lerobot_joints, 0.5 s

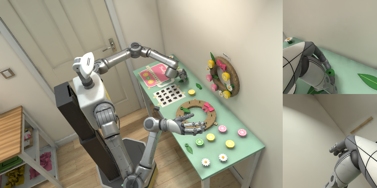R joints -6 57 17 142 -18 -77 130, 480 -542 425, 99 -10 -8, -7 -93 36, 104, tips 9 -10 133, 25 112 135, 7 113 135, -11 113 131. L joints 82 34 -90 73 -135 71 -47, 779 110 34, 36 -21 -91, -58 -81 -4, 9, tips 17 -33 122, 18 -67 124, 7 -47 71, -11 -45 63. Torso joints 667. Base. Camera 155 -1113 1301, 13 71 -70, 90 -37 -21
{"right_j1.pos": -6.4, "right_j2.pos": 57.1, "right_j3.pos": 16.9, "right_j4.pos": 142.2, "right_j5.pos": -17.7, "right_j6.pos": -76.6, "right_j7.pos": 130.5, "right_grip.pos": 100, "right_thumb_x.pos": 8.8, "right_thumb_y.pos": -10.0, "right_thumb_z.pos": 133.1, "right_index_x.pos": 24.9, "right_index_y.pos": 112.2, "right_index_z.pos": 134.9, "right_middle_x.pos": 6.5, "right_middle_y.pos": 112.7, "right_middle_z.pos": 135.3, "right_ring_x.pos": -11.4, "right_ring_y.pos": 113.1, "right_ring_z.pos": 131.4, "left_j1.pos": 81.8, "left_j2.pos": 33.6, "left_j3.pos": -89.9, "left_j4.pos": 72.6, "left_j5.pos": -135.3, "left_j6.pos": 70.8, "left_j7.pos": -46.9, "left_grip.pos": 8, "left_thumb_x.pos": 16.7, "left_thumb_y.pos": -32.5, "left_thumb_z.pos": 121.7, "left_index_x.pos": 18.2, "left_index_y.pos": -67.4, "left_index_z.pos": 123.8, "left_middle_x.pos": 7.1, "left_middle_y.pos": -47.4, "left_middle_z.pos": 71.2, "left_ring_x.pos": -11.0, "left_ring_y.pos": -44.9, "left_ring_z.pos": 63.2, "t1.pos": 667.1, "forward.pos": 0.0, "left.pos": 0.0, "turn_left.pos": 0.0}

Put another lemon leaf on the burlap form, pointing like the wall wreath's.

{"right_j1.pos": -6.4, "right_j2.pos": 57.2, "right_j3.pos": 16.9, "right_j4.pos": 142.3, "right_j5.pos": -17.7, "right_j6.pos": -76.7, "right_j7.pos": 130.5, "right_grip.pos": 100, "right_thumb_x.pos": 8.8, "right_thumb_y.pos": -9.9, "right_thumb_z.pos": 133.1, "right_index_x.pos": 24.9, "right_index_y.pos": 112.2, "right_index_z.pos": 134.9, "right_middle_x.pos": 6.5, "right_middle_y.pos": 112.7, "right_middle_z.pos": 135.4, "right_ring_x.pos": -11.4, "right_ring_y.pos": 113.0, "right_ring_z.pos": 131.4, "left_j1.pos": 85.5, "left_j2.pos": 27.1, "left_j3.pos": -89.6, "left_j4.pos": 83.4, "left_j5.pos": -135.0, "left_j6.pos": 81.9, "left_j7.pos": -38.3, "left_grip.pos": 0, "left_thumb_x.pos": 16.7, "left_thumb_y.pos": -39.5, "left_thumb_z.pos": 119.8, "left_index_x.pos": 19.4, "left_index_y.pos": -60.1, "left_index_z.pos": 120.7, "left_middle_x.pos": 7.1, "left_middle_y.pos": -48.7, "left_middle_z.pos": 68.7, "left_ring_x.pos": -11.0, "left_ring_y.pos": -46.4, "left_ring_z.pos": 60.2, "t1.pos": 667.1, "forward.pos": 0.1, "left.pos": 0.2, "turn_left.pos": 0.0}
